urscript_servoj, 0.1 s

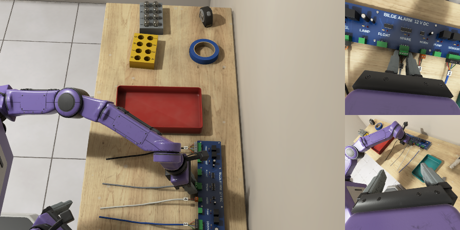R joints 151 73 79 103 105 94 -29, 432 -241 328, 47 64 -61, 74 -66 -13, 94. L joints 110 -3 56 38 93 79 15, 723 41 22, 41 0 -91, 0 -100 0, 22. Torso joints 516. Camera 614 -845 1559, 2 60 -80, 100 2 4
servoj([2.6295, 1.2746, 1.3725, 1.8004, 1.8363, 1.6343, -0.5043]) # right
rq_move(0) # right
servoj([1.9198, -0.0484, 0.9852, 0.6669, 1.6166, 1.3755, 0.2594]) # left
rq_move(195) # left
set_torso([0.516])

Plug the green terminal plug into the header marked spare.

servoj([1.9183, -0.0502, 0.9851, 0.6636, 1.6162, 1.3753, 0.2584]) # left
rq_move(169) # left
